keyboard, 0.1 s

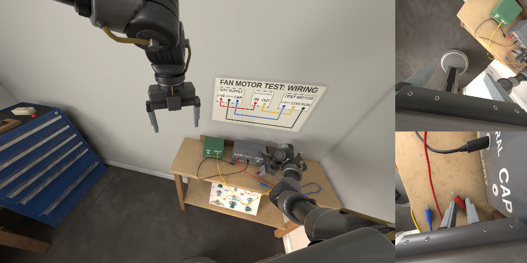R 409 755 475, -25 96 7, 26 0 97, 21. L -64 246 317, 0 100 0, 98 0 22, 110. Camera 771, 0 65 76, 100 0 0

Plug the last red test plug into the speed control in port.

R> f1
